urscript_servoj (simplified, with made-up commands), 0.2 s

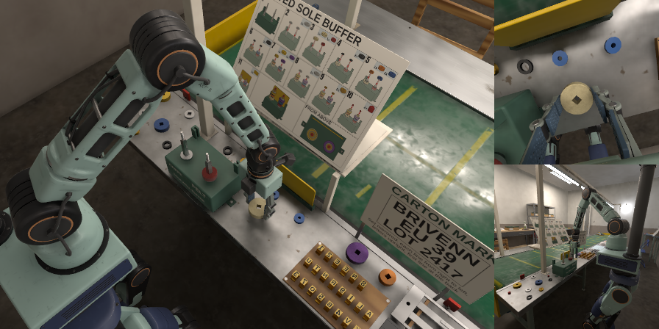R joints 16 43 -2 114 3 22 -20, 448 -134 57, 1 0 -100, -2 -100 0, 56. Torso joints 398. Base. Camera 36 -508 1060, 40 41 -82, 72 -70 0
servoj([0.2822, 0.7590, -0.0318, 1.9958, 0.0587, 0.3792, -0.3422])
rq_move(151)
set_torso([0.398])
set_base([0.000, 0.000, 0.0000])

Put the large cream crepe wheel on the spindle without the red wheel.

servoj([0.2193, 0.6420, -0.0648, 2.0321, 0.0856, 0.4620, -0.2517])
rq_move(169)
